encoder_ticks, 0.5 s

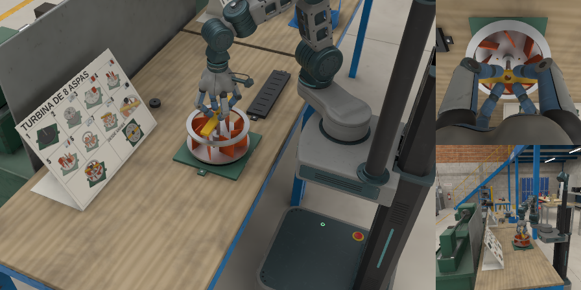R joints 36 -85 7 109 0 64 4, 419 161 155, 0 0 -100, 71 71 0, 29, tips 0 -25 153, 25 0 154, 0 23 153, -23 0 153. Torso joints 594. Base. Camera -61 1186 1070, 31 -66 -68, -91 -42 -1
2460,1077,2132,3288,2049,2771,2094,29,0,-25,153,25,0,154,0,23,153,-23,0,153,594,0,0,2048

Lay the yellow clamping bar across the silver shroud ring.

2460,1076,2133,3287,2049,2770,2096,15,0,-6,144,-6,0,135,0,-6,135,6,0,135,594,0,0,2048
